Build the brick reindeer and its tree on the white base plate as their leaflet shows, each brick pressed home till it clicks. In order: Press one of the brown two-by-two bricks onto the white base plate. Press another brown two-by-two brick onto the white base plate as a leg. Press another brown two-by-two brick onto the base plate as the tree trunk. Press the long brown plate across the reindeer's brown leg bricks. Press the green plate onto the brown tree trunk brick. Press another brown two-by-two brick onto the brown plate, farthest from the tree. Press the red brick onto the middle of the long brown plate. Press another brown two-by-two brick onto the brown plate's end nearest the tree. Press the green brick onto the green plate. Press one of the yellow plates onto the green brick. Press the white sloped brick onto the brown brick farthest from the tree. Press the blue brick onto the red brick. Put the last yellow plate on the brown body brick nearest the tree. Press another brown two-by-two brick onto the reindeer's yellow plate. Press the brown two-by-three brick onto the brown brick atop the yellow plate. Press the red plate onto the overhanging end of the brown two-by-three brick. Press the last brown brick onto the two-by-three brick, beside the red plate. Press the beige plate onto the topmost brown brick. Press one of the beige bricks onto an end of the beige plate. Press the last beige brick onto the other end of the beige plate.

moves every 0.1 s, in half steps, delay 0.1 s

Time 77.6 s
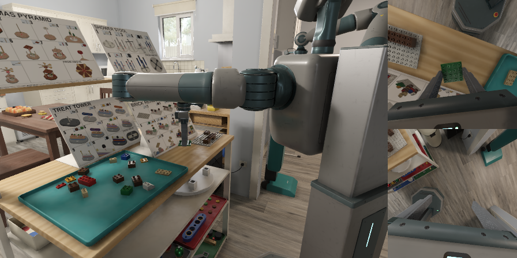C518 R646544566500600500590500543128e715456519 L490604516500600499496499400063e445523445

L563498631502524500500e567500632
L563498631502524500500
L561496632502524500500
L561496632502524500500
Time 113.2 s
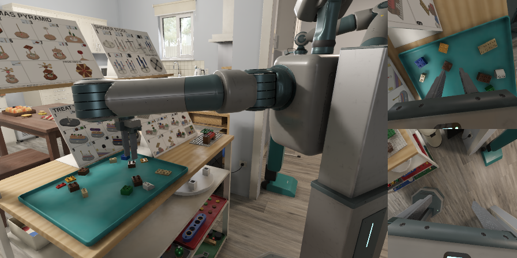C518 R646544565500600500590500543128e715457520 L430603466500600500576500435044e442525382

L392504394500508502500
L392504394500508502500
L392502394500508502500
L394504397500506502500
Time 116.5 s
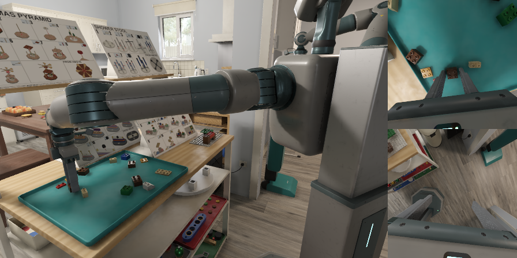C518 R646544565500600500590500543128e715457520 L388615427500600500569500427044e447525369

L502496498500500500460
L502496498500500500460
L502496498500500500464
hold
L504486501
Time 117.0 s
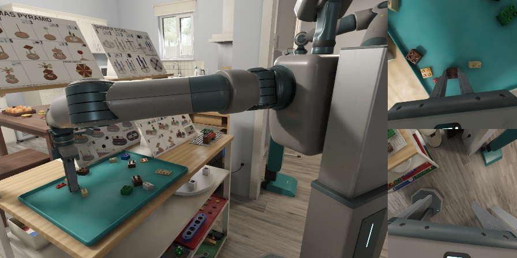C518 R646544565500600500590500543128e715457520 L388615427500600500569500427031e447525369

L504462501
L519448516
L546448541500498500500
L573460569500496500500
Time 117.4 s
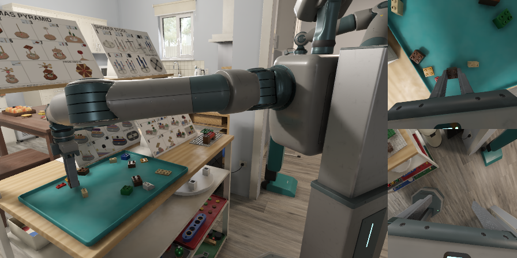C518 R646544565500600500590500543128e715457520 L391609430500600500569500428031e447524368

L593472588500494500500
L603480598500494500500
L609484602500492498500
L609484602500492498500
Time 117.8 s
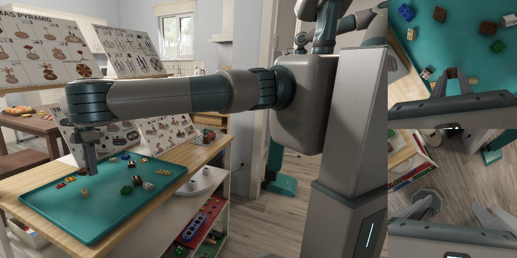C518 R646544565500600500590500543128e715457520 L406605445499600500571500430031e446524371

L609484602500492498500
Re497500503 L609484602500494498500e480502561
L611484602500494498500
L609484602500494500500
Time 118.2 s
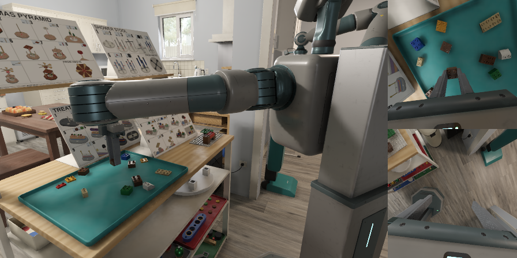C518 R646544565500600500590500543128e715457520 L420604459500600500574500433031e444525377

L610484604500492500500
L609484602500492500500
L609484602502492498500
L609484602502494498500e485498605
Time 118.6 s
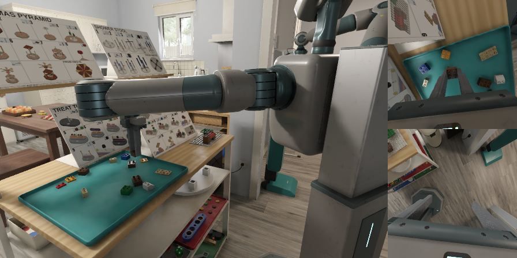C518 R646544565500600500590500543128e715457520 L438601476499600500577500436031e441525389

L609486602500494498500
L609484602500494498500
L609484602500492500500
L609484602500492500500
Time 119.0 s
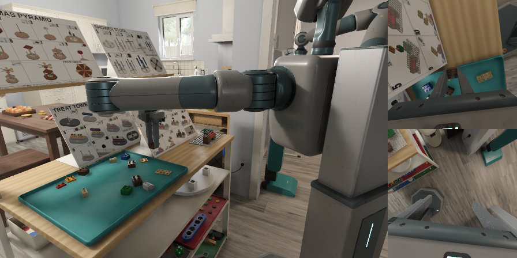C518 R646544565500600500590500543128e715457519 L457599494500600500579500439031e439525412

L609486602500492500500
L609486602500494500500
L609486602502494498500e526498633
L609484602502494498500e535494637
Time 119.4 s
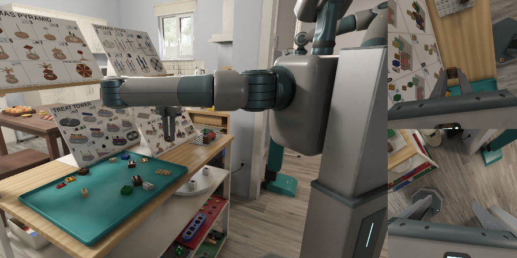C518 R646544565500600500590500543128e715457519 L472597509500600499582500442031e440526428

L607484601502492498500e541494632
L609484600502492500500e550496636
L607486601502492500500e557494633
L609486602502494500500
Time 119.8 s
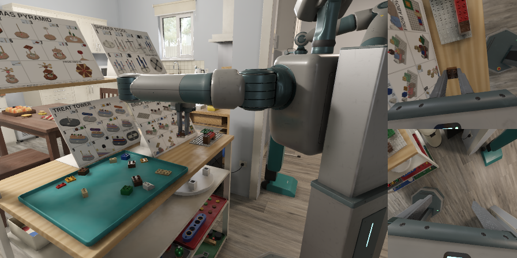C518 R646545565500600500590500543128e715457519 L491595528500600500584500446031e448525454

L607484601502494500500
L607484601502492498500
L607484599502492498500
L607486599502492498500
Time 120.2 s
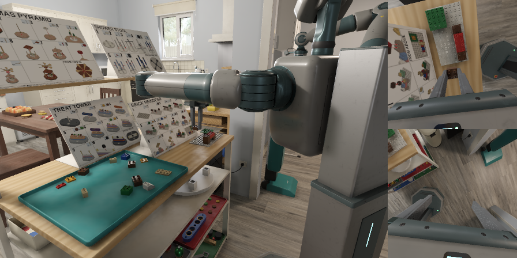C518 R646544566500600500590500543128e715457519 L506593542500600500586500449031e457524470

L607486599502494500500
L602498596502494500500e599498600
L592518586e595506589
L570544565502496500500
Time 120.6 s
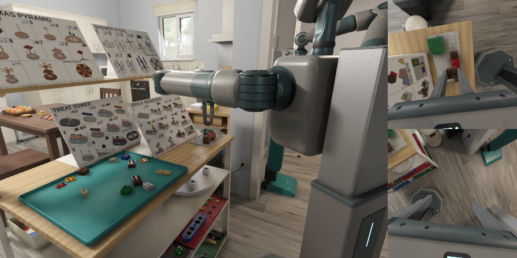C518 R646544566500600500590500543128e715457519 L523592559500600499588500452031e471524487

L541566538
L517570518
L503562505
L500544498
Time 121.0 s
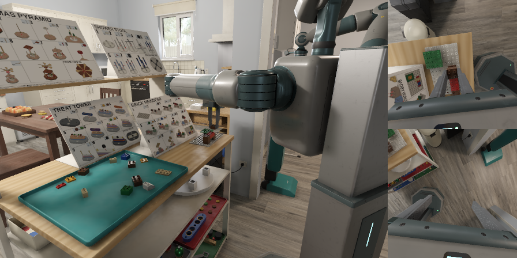C518 R646545566500600500590500543128e715457519 L530601566500600500588500453031e481528496

hold
hold
hold
L498500498
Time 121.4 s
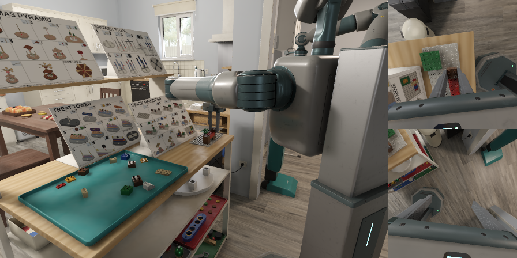C518 R646544566500600500590500543128e715457519 L530606566500600500588500453031e481531496

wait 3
L498498498
L497498495
hold
hold
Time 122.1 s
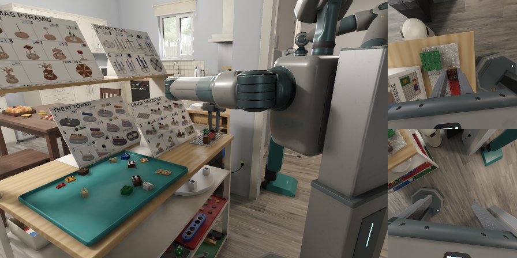C518 R646544566500600500590500543128e715457519 L530606566500600500588500453031e481532496

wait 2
L497500495
L496502491
L496504491
L495504493
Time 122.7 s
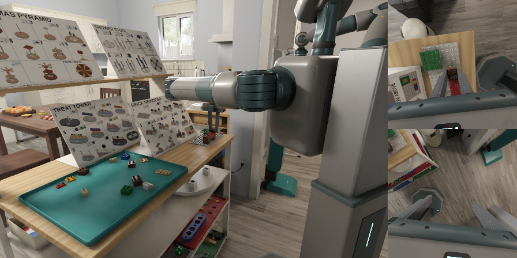C518 R646545566500600500590500543128e715457519 L529606565500600500588500453031e481532495

L497504495
hold
L499504496
L499506496
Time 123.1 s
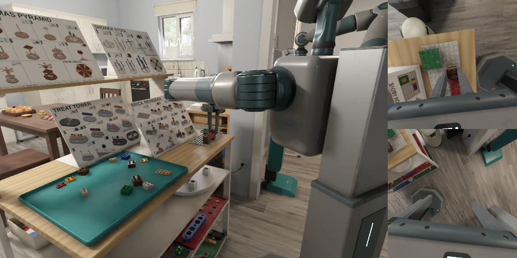C518 R646544566500600500590500543128e715457519 L529607565500600500588500453031e480532495

L499512496
L498516498
L498520498
L498524498
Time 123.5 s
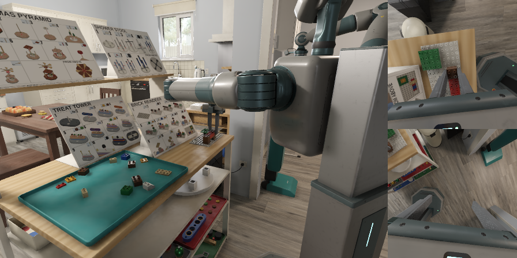C518 R646544565500600500590500543128e715457519 L529608564500600501588500453031e480533494

L498522498
L498520498
L498510498
L498502498
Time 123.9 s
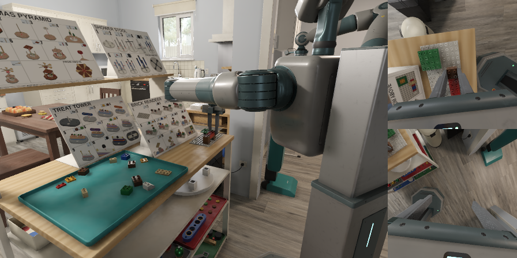C518 R647544565500600500590500543128e715457519 L529608564500600500588500453031e481534495

L498498498
L498496498
hold
hold
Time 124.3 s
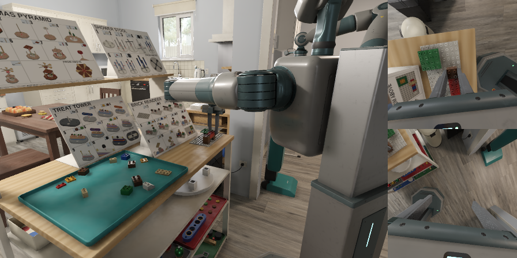C518 R646545566500600500590500543128e715457519 L529608565500600500588500453031e480534495

hold
hold
L499496496500500500513
hold
hold
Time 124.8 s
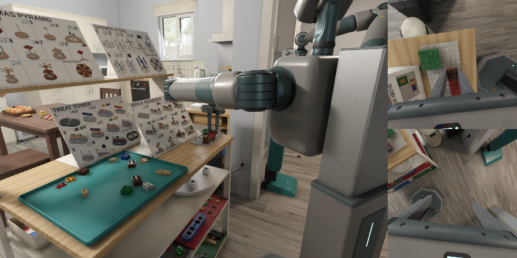C518 R646544566500600500590500543128e715457519 L529608565500600500588500453044e480533494

L500498498
L500486498
L500464498
L491444484
L476434462500498500500
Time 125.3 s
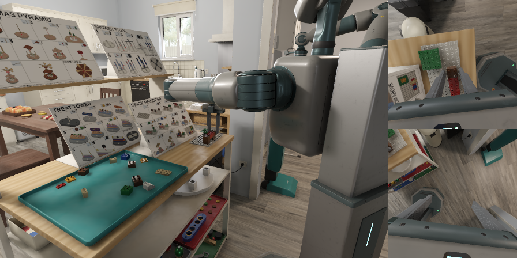C518 R646544566500600500590500543128e715457519 L529607564500600500588500453044e480532495

L456446431500496500500e439468450
L439468403500494500500e420478427
L427490384500494500500
L423500375498492500500
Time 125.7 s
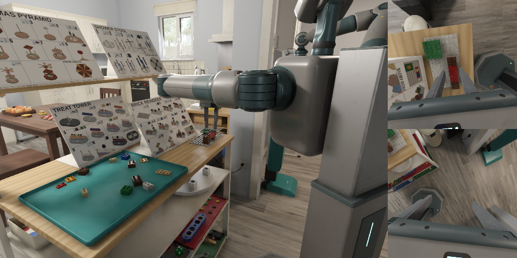C518 R646545566500600499590500543128e715457519 L524598556500600501589501455044e472527488

L422506372498492500500
L422506372498492500500
L422506370498494500500
L420506370498494500500e426500371
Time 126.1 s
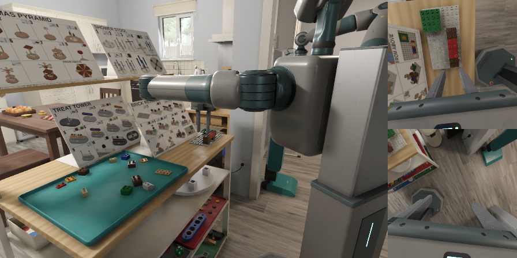C518 R646544566500600500590500543128e716457519 L511598537499600501591501458044e457528471

L420506370498492500500e435498369
L420508370498492500500e442496364
L422506370498492500500
L422508370498494500500
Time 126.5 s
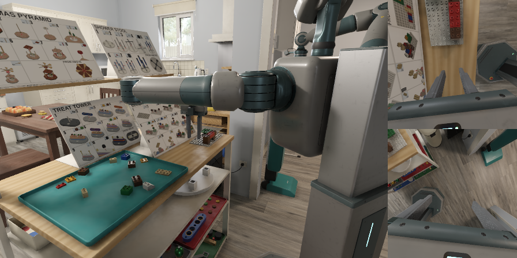C518 R646544565500600500590500543128e716458519 L499599516499600501593501462044e446528449

L422506372498494500500
L422506372498492500500
L422506372498492500500
L422506372498492500500
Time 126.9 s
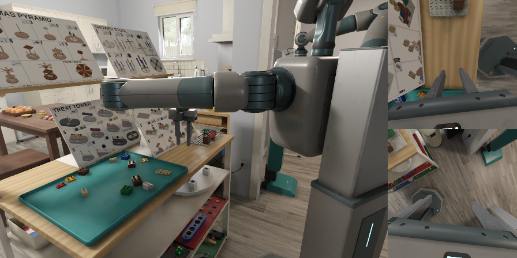C518 R646544565500600500590500543128e715458519 L486601496500600501594500466044e440528424

L424506373498492500500
L424506373500492500500
L424506373500492500500
L422506372
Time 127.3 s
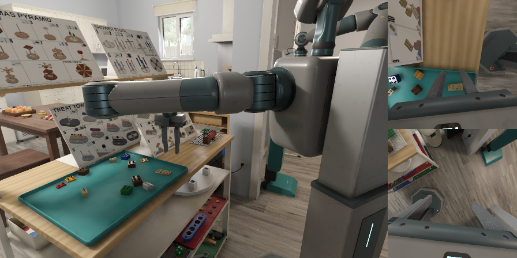C518 R646544565500600500590500543128e715458519 L473602476500600501595500470044e439528398

L422504372498494502500
L422504372498492502500
L424504373498492502500
L424506373500492500500
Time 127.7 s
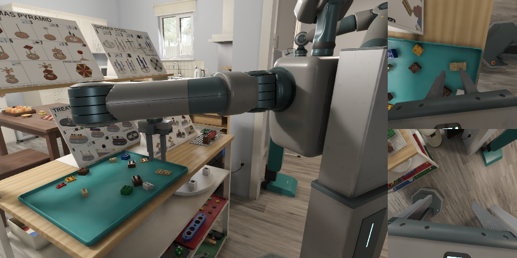C518 R646544565500600500590500543128e715458519 L461603456500600500596500473044e446526372

Re498498502 L425506377500492500500e563488381
L428504380
L434504391500494502500
L443504406500494502500
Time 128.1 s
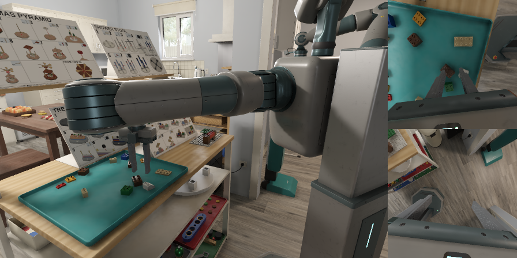C518 R646544565500600500590500543128e715458519 L449604436501600500597499477044e456523352

L457510427
L472518451
L486520472
L494516489
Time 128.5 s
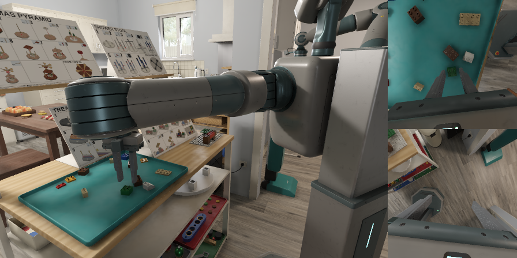C518 R646544565500600500590500543128e715457519 L440606422500600501598500480044e463521342

hold
hold
hold
hold
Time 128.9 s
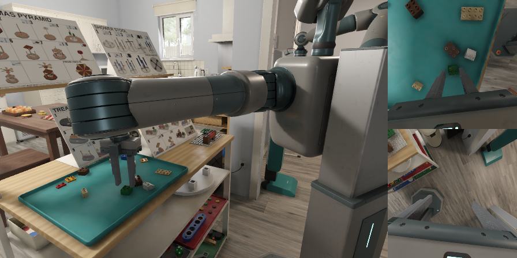C518 R646544565500600500590500543128e715457519 L440608421500600500598500480044e463521342

hold
hold
L504498501
hold
L504496501
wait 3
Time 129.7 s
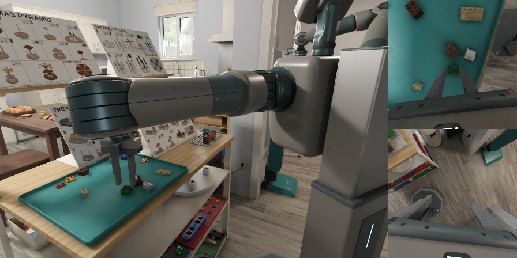C518 R646544565500600500590500543128e715457519 L440608422500600500598500480044e463521342

L502508498e498508502
L502518498500498500500
L502528498
L502530498
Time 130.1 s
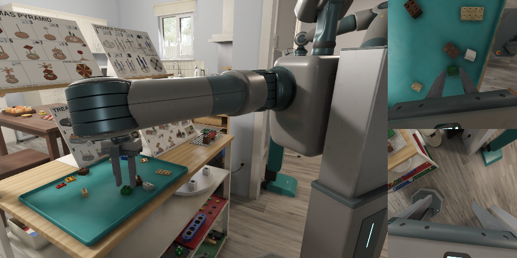C518 R646544565500600500590500543128e715457519 L440610422500600500598500480044e463522342

L502526498
L502520498
hold
L500504498
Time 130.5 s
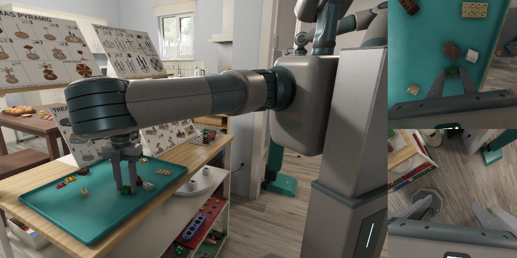C518 R646544565500600500590500543128e715457520 L440614422500600500598500481044e462522343

hold
hold
hold
L502498498500500500460
L502498498500500500460
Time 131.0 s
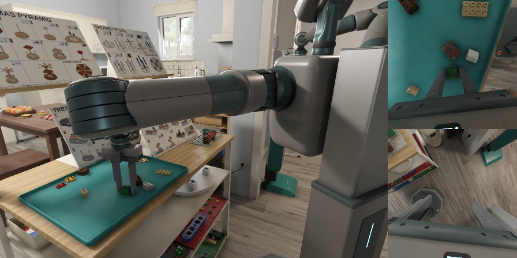C518 R646544565500600500590500543128e715457520 L440615421500600500598500481044e462522343

L502498498500500500460
L502498500500500500490
L500486500500500500490
L500462500500500500490
L509444514
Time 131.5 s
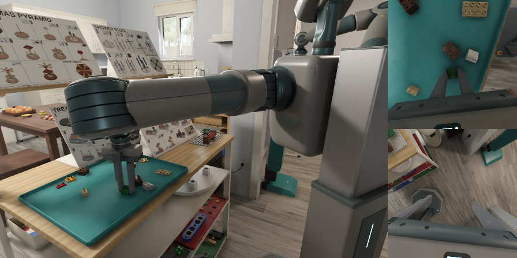C518 R646544565500600500590500543128e715457520 L440614421500600500598500481031e462522343

L524436540500502500500
L541446573500504500500
L553466602500506500500
L562482620500506500500
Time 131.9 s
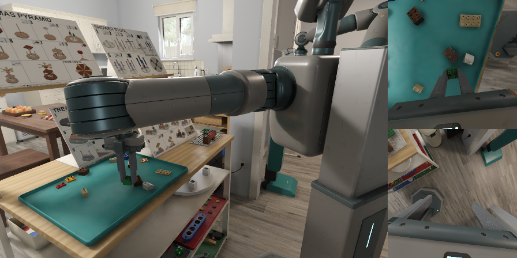C518 R646544565500600500590500543128e715457520 L443606426500600500598500480031e461522345

L566492629500506500500
L569494632500506500500
L571496632500508500500
L571496632502508500500
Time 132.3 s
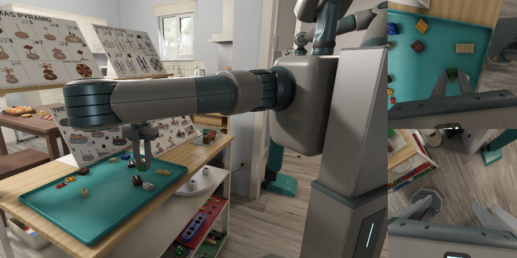C518 R646544565500600500590500543128e715457520 L452604446500600500597500477031e450524363

L571496632502508500500
L570496630502508498500e462512655
L569496632e471504661
L567494632500506500500e480504666
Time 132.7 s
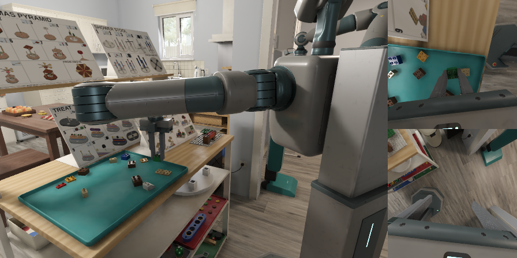C518 R646544565500600500590500543128e715457519 L463603468500600500596500473031e441527386

L567494632500506500500e489502663
L569494632502508500500e501508664
L569494632502508500500e510508660
L570494630502508500500e517508653
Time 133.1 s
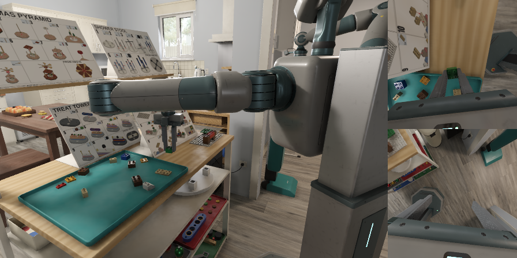C518 R646544565500600500590500543128e715457519 L474603489500600499595500469031e439527412

L570496630502508500500e528506654
L569496632502506500500e536504651
L569496632502506500500e545504649
L567496632502506500500e551506640
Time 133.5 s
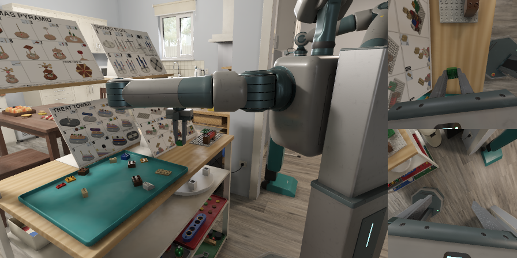C518 R646544565500600500590500543128e715457519 L484602510500600499594500465031e442528437

L568496630502508500500e558502636
L567494632502508500500
L568496630502508500500
L567496632502508500500
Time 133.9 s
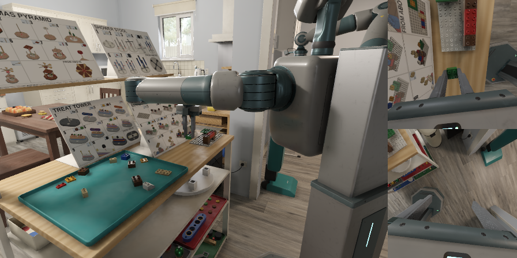C518 R646544566500600500590500543128e715457519 L495602532500600499592500462031e451529460

L567494632
L568496630502506500500
L568496630504506501500
L564496627504508501500e608500606
